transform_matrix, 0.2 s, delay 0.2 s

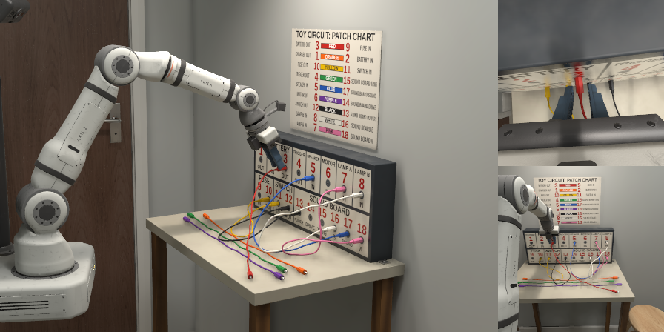R 696 217 182, 47 16 -87, 32 -95 0, 22. Base. Camera 327 -1771 592, 14 97 -20, 99 -14 1
matrix: 0.823 0.317 0.471 0.696 0.275 -0.948 0.158 0.217 0.497 -0.001 -0.868 0.182; gripper: 0.022
base: 0.000 0.000 0.000

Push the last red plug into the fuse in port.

matrix: 0.865 0.071 0.496 0.659 0.065 -0.997 0.029 0.160 0.497 0.007 -0.868 0.207; gripper: 0.026
